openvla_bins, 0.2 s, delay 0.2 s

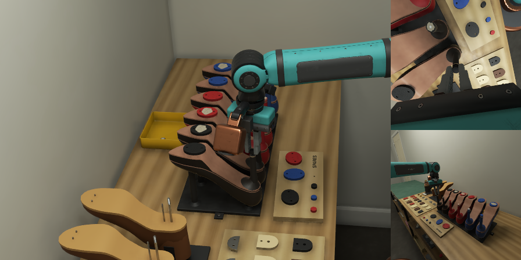R 146 46 1668, 8 83 55, 89 18 -41, 14. Base. Camera 1174, -8 -83 -55

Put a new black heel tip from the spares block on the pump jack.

128 132 130 128 128 128 0 128 128 128
